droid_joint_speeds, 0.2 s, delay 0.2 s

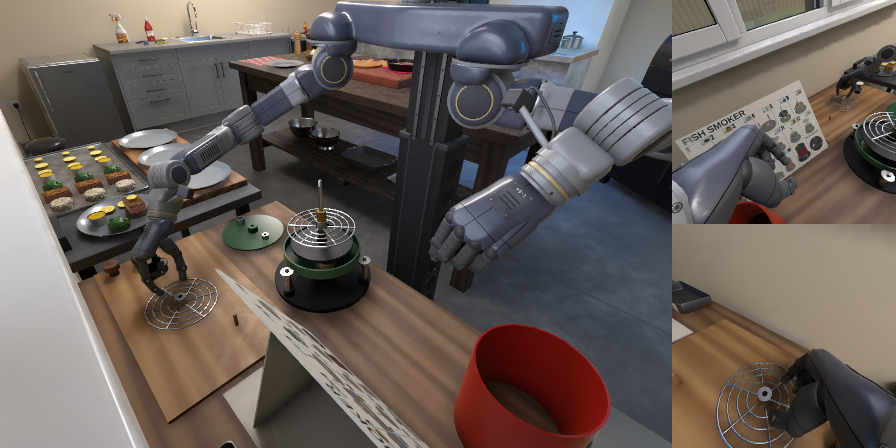R joints 37 59 -79 62 73 -44 14, 633 -128 53, -8 40 -91, 98 19 -1, 24, tips 15 20 124, 15 74 126, 7 43 74, -10 40 66, -22 39 59. L joints 105 87 -77 107 117 -69 -4, 371 350 280, -8 -37 -93, -98 21 0, 9, tips 15 -30 124, 15 -64 126, 6 -44 74, -10 -40 66, -21 -39 60. Torso joints 595. Base. Camera 741 526 582, -56 -61 -56, -74 67 0

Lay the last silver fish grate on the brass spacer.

[-0.01, 0.00, 0.00, -0.01, 0.00, 0.00, 0.00, 0.75, 0.000, 0.000, 0.000, 0.000, 0.000, 0.000, 0.000, 0.000, 0.000, 0.000, 0.000, 0.000, 0.000, 0.000, 0.000, -0.01, 0.00, 0.00, 0.00, 0.00, 0.00, 0.00, 0.91, 0.000, 0.000, 0.000, 0.000, 0.000, 0.000, 0.000, 0.000, 0.000, 0.000, 0.000, 0.000, 0.000, 0.000, 0.000, 0.000, 0.000, 0.000, 0.00]
